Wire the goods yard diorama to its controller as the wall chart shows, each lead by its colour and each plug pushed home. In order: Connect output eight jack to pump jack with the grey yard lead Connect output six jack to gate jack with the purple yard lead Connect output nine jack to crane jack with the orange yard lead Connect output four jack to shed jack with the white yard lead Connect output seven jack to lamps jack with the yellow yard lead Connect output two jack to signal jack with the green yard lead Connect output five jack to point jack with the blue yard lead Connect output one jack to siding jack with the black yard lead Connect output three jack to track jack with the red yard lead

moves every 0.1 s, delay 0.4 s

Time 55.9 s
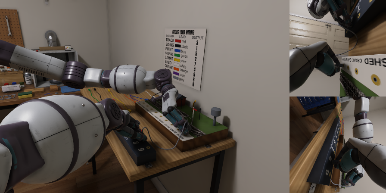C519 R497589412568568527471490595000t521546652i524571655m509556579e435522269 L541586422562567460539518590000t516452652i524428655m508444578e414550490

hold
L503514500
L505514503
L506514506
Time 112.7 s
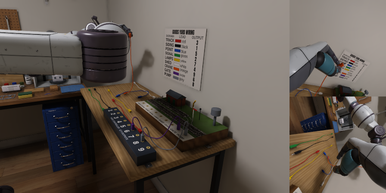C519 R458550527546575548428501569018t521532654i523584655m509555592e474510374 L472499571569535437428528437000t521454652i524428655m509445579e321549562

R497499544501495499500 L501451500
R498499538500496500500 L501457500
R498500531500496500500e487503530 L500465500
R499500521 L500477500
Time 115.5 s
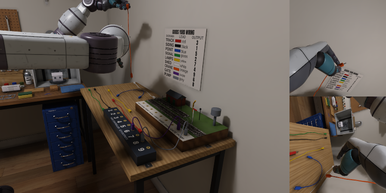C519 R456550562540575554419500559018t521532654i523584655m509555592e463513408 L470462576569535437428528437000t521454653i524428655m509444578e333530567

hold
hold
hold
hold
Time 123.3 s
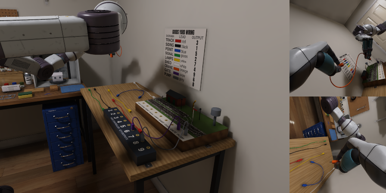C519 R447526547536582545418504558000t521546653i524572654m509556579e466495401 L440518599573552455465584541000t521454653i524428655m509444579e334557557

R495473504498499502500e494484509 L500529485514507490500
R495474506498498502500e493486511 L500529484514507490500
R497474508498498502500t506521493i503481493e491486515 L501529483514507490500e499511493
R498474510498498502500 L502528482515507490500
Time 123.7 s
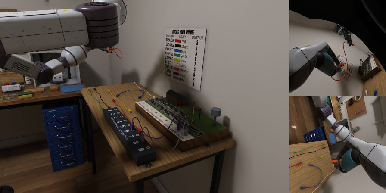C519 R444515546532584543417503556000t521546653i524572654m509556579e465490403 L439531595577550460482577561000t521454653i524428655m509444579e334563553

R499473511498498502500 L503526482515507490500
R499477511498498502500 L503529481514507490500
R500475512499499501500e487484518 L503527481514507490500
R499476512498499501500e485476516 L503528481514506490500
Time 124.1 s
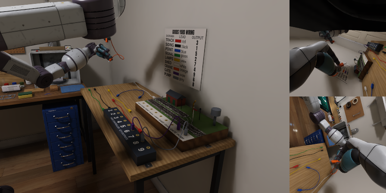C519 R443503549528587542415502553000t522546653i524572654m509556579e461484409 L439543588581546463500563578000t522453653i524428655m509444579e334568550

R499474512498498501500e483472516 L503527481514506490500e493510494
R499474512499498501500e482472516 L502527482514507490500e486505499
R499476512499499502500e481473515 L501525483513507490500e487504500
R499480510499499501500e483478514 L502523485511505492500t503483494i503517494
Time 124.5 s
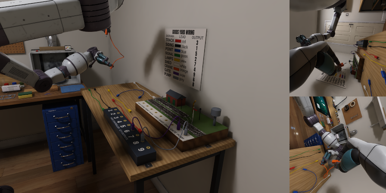C519 R442493554524589540414501551000t522546653i524572655m509556579e456477417 L441555580584541465516544589000t522453653i524428655m509444579e334575546

R500488506e489485509 L502513491507503495500t501494498i501506498
R501496502500500500500 Lt500501500i500499500
L500501499
Lt500501500
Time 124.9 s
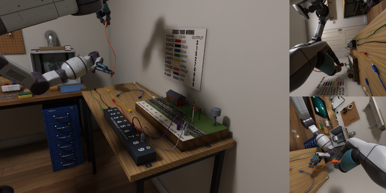C519 R442483559521590538413500549000t522546653i524572655m509556579e448466423 L442566572587535465529523593000t522453653i524427655m509444579e329578544

Lt500501500i499500500
R499500500 Lt500503500i499498500
Lt501507500i499494499m500501503
Lt500511500i499491499m500501504
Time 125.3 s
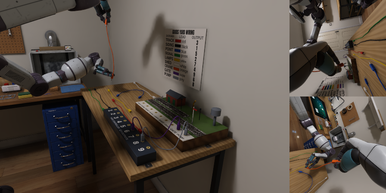C519 R442482560521590538413500548000t522546653i524572655m509556579e446465424 L442567571587535464530520593000t521455653i524425656m509444579e329578544

Lt500510500i499491499m500501509
Li499495500m500500505
Lm500500503
L499499500501500501500m500500503
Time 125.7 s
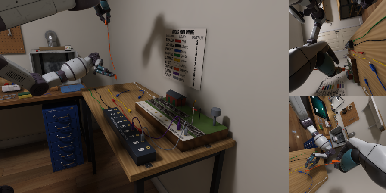C519 R442482560521590538413500549000t522546653i524572655m509556579e447465424 L442567571587535464530520593008t522462653i523421655m509445581e329578544

L494497503504501504500
L488495506508502508500e486481517
L485491506510502512500m500500503e480469525
L486488504512503514500e481463527
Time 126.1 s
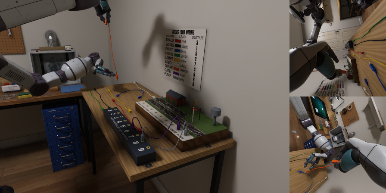C519 R442482560521590538413500549000t522546653i524572655m509556579e447465424 L442567571586536464530520593017t521468653i523415655m509445587e329578544

L490484503512503514500m500500503e487461526
L493482501512503514500e493460524
L496480500512503514500e498459521
L498480499511502513500e502462517
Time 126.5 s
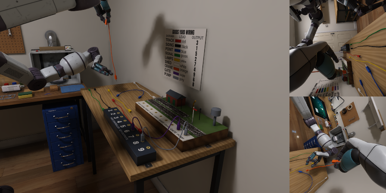C519 R441482560521590538413500549000t522546653i524572655m509556579e447465424 L437564574578553468530512595017t521468653i523415655m509446591e322567553

L498488500507501508500e503477510
hold
hold
L501500500500500500500
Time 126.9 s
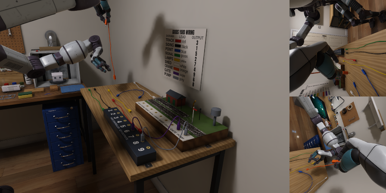C519 R442482560521590538413500549000t522546653i524572655m509556579e447465424 L434557574565573476532502595017t521468653i523415655m509446592e320550562

hold
hold
R501499499 L500499499
hold
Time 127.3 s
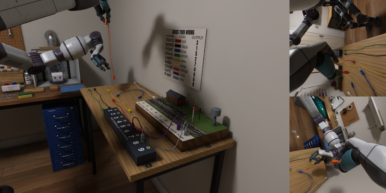C519 R442482560521590538413500549000t522546653i524572655m509556579e447465424 L433556574562575478533500595017t521468653i523415655m509446592e321548563

hold
hold
Rt504520493i504479492
hold
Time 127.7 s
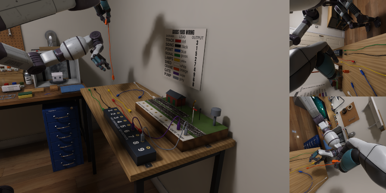C519 R442482559521590538413500549000t522546653i524572655m509556579e447465424 L434556574562575478533500594017t521468653i523415655m509446592e321548563

hold
hold
hold
hold
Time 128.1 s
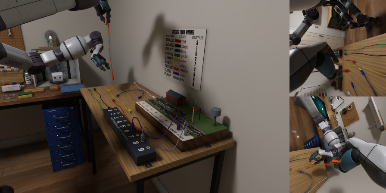C519 R442482559521590538413500549000t522546653i525572655m509556579e447465424 L434556574562575478533500594017t521468653i523415655m509446592e321548563

hold
hold
hold
hold
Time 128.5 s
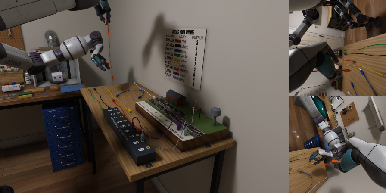C519 R442482559521590538413500549000t522546653i526572655m509556579e447465424 L434556574562575478533500594017t521468653i523415655m509446592e321548563

hold
hold
hold
hold
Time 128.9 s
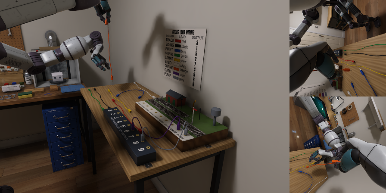C519 R442482559521590538413500549000t522546653i526572655m509556579e447465424 L434556574562575478533500594017t521468653i523415655m509446592e321548563

hold
hold
hold
hold
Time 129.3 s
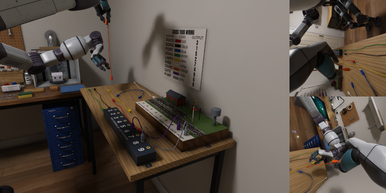C519 R442482559521590538413500549000t522546653i526572655m509556579e447465424 L434556574562575478533500594017t521468653i523415655m509446592e321548563

hold
hold
hold
hold
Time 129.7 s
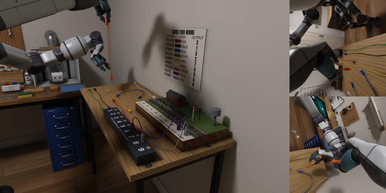C519 R442482559521590538413500549000t522546653i526572655m509556579e447465424 L434556574562575478533500594017t521468653i523415655m509446592e321548563

hold
L500512499503500498500
L501523499505500496500
L503527498506500495500
L506522498506500495500
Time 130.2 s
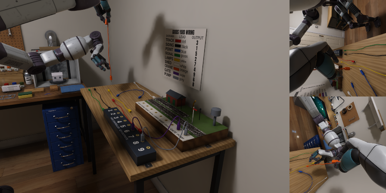C519 R442482559521590538413500549000t522546653i526572655m509556579e447465424 L434556574562575478533500594017t521468653i523415655m509446592e321548563

L510516496504500496500
L513509495502500498500
L513504495501500499500
Rt505520493 L511502496
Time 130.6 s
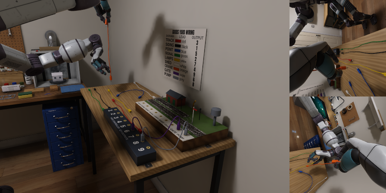C519 R442482560521590538413500549000t522546653i526572655m509556579e447465424 L435565574567573483533492594017t521468653i523415655m509446592e317553561

L506501498
hold
hold
hold
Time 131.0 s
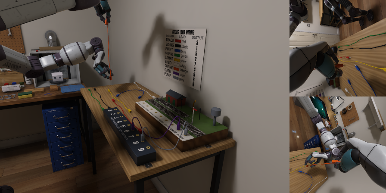C519 R442482559521590538413500549000t522546653i526572655m509556579e447465424 L440568572569571485533488594017t521468653i523415655m509446592e320554560

hold
hold
hold
hold
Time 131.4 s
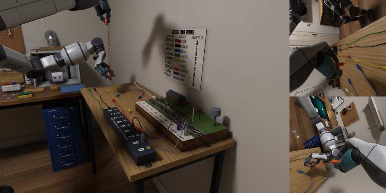C519 R442482559521590538413500549000t523546653i526572655m509556579e447465424 L441568572569571485532488594017t521468653i523415655m509446592e320555560

L499501501
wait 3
L499500499t500497500i500504500
L497500498t500498500i500503500
Lt501491498i502509498m500500498
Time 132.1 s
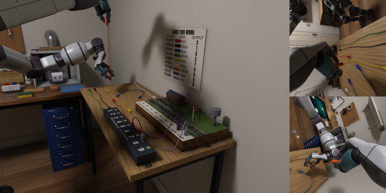C519 R442482559521590538413500549000t523546653i526572655m509556579e447465424 L441569572569571485532488594017t521468653i523415655m509446592e320555560

L499500499t500498500i500502500m500500501
Lt500497500i501504500m500500501
Li500501501
Lt499497500i500504500
Lt499497500i500504500
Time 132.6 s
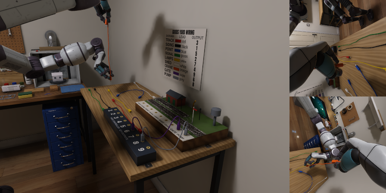C519 R442482559521590538413500549000t523546653i526572655m509556579e447465424 L440569571569571485532488594009t522463652i524421654m509446592e319555560

Lt500496500i500505500
Lt500497500i500504500
Lt500496500i500505500
Li501505500
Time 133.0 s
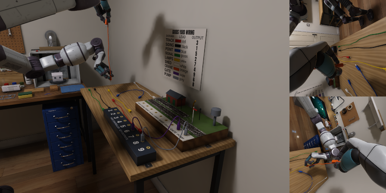C519 R442482559521590538413500549000t523546653i526572655m509556579e447465424 L440569571569571485532488594006t521462653i524424655m509446593e319555560

Li500503499
Lt501490497i502511496m500500497
Lt502481493i503518492m500501496
Lt503479492i504520492
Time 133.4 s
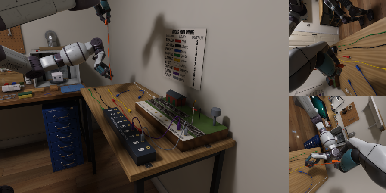C519 R442482559521590538413500549000t523546653i526572655m509556579e447465424 L440569571569571485532488594001t521458653i524428655m509446593e319555560

Lt503478493i504521492m500500496
Lt503479493m500500496
Lm500500496
Lt504480493m500500496
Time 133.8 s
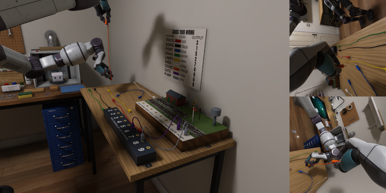C519 R442482559521590538413500549000t523546653i526572655m509556579e447465424 L440569571569571485532488594000t521457653i524430654m509446590e319555560

R500501498t506520493 L501499500
R502508486e512499482 L505492500t505480493m500500496
R504516473501501500500e524502465 L509484499500501501500
R508522460e531508451 L514478497m500500497
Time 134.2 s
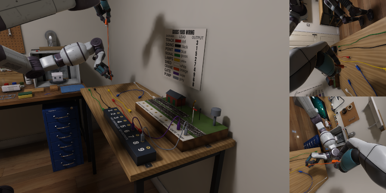C519 R442482559521590538413500549000t523546653i526572655m509556579e447465424 L440569571569571485532488594000t520456652i526430655m509446586e319555560

R509526453501501500500e531510447 L517474495500501501500
R510528452501501499500e529514444 L518473493500501501500t505480493m500499498
R508528453501501499500e525514446 L518473492500501501500
R508528453501501500500e521513446 L519474491500501501500
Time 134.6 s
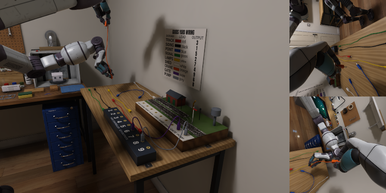C519 R443486553522589539413500549000t524546653i526572655m509556579e455466411 L442564571568572485533489594000t520456652i526430655m509446581e324552560

R509528452501502500500 L519474489500502501500e526487499
R510527452501502500500 L520474486500502501500e526485498
R511525451501501500500 L521473485500501501500e525484498
R511528451501501500500 L521476482499501501500t506480493m500499499e522481501
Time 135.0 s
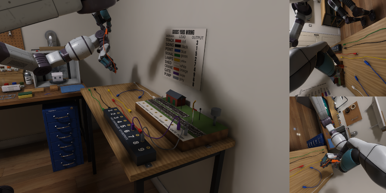C519 R447498532525588540414501551000t524546653i526572655m509556579e466471388 L450553568567573483535489593000t521456653i526430655m509445579e335548561

R512526453501502499500 L522475482499501501500e521479501
R512525453 L522475481500501501500e524482497
R512525452501501500500 L523477479500502501500e528486493
R514523451501502499500 L524478478
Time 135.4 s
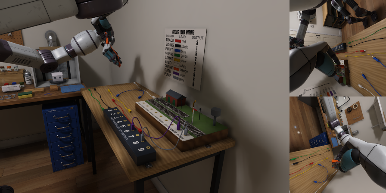C519 R452509512527587542416500554000t524546653i526572655m509556579e472476364 L459542562565574481537490592000t521456653i526430655m509445579e346541560

R514524451501502499500 L526479476499501501500
R514522452501502499500 L527479474499501501500
R514521452501502499500e490517448 L527480472500502501500
R515518453t503520493e488515451 L528481465500502501500t502479493i502522491
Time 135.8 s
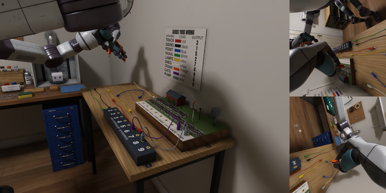C519 R457520491529585543417500556000t524546653i526572655m509556579e473484342 L468532554563575479540492591000t521456653i526430655m509444578e357535558

R515517454501501500500e486516454 L529481459
R516516456501501500500e484513455 L529484456500501501500
R516513459501502499500 L528484456
R514513462 L527486455499501500500
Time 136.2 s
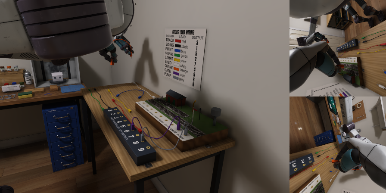C519 R464529471533583544419501558000t524546653i526572655m509556579e469492320 L480523542561576477542493590000t521456653i526430655m509444578e371529552

R514512464500501499500 L526488454499501501500
R514511465501501499500 L526487453e527489480
R514510465e482506469 L526488453500501500500e526488479
R514510465501501500500e481504472 L525488453e526489477
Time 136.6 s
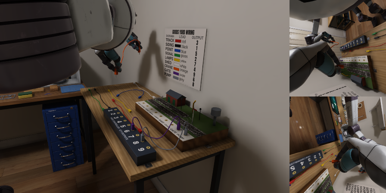C519 R470535452534582545420500560000t523546653i526572655m509556579e462497302 L493516524560577476543494590000t519456653i525430655m509444578e384525544

R515509467501502499500 L525487452499501500500e527488474
R514511468 L525489452e526489473
R514511468500501499500 L525490453499501500500e526487472
R515510468501502499500 L525489453499501500500e524483472
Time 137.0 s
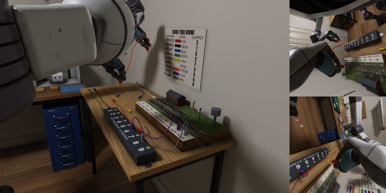C519 R477540437536581546421500561000t523546653i526572655m509556579e454501289 L504511504558577475545495589000t519456653i525430655m509444578e396520534

R515510469 L524489452500501501500e521476474
R515512469501502499500 L524490451e520475473
R516514469501502499500 L524490452500501500500
R518517468502502499500 L524490452499502501500
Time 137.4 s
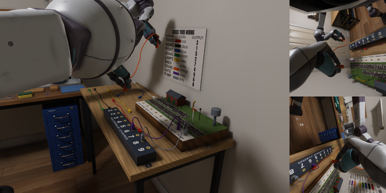C519 R483544423538580547422501563000t523546653i526572655m509556579e446503278 L515506483557577473547497588000t519456653i525430655m509444578e407514522

R519521470502503498500 L522494456498502501500
R516525478503508498500 L513511472497501500500
R513526488503513498500 L502529490495500499500
R508523497503513499500 L496545502494499499500e490543517
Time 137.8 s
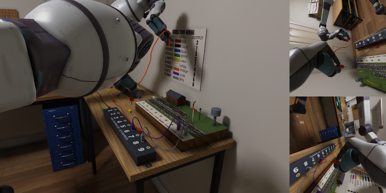C519 R490549410540579547424500565000t523546653i526572655m509556579e438506270 L526502463555578471548498588000t519456653i525430655m509444578e416504507

R505517500502511499500 L494552505494499499500e487546518
R503514500502509499500 L494556503495500499500e486547514
R503512498502509499500 L494556500496500499500e486545511
R503513497502508499500 L495556499496500499500e486543508
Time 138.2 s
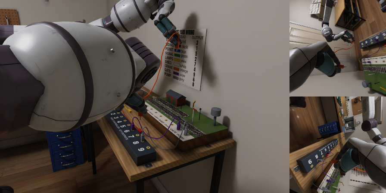C519 R497560401548575545433498574000t523546653i526572655m509556579e433508265 L530509451554577467549503587000t519456653i525430655m509444578e417512504

R503511499502508499500 L495555500496500499500e486540505
R502511500502508499500 L495555501496500500500e486538502
R502511500502508499500 L495555501496500500500e486536501
R502512500502509499500 L495555501496500500500e486535499
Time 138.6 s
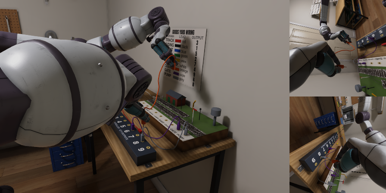C519 R499566401554574540444497583000t523546653i526572655m509556579e431509263 L528532452555574463549507587000t519456653i525430655m509444578e411531510

R502512500502509500500 L496551500496499499500e487532498
R501508500502506500500 L498533500
L499512500499500500500
hold
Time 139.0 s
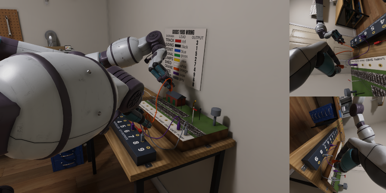C519 R501571401560572535454495589000t523546653i526572655m509556579e430509262 L526556452556572458549512587000t519456653i525430655m509444578e406547510

hold
hold
hold
R500500501
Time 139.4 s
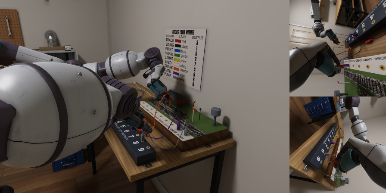C519 R501573401562571532460493592000t523546653i526572655m509556579e429509262 L525567452557570456548515586000t519456653i525430655m509444578e403552509

R500500501
hold
hold
R501506501501505499500 L501512497499500500500
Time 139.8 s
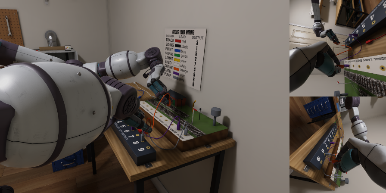C519 R501573401562571532460493592000t523546653i526572655m509556579e429509262 L525567452557570457548515586000t519456653i525430655m509444578e403552509

R502512501502509499500 L502525494
R502514502502509499500 L504530490499500500500
R502510502502506499500 L507522486
R501508502501503500500 L508516483
R501507500 L507511484
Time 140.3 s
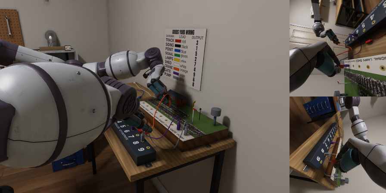C519 R501575401564571530465492593000t523546653i526572655m509556579e430510263 L525570451557570456548515586000t519456653i525430655m509444578e403554507

R501505500 L505506488
R500503500 L503503495
hold
hold
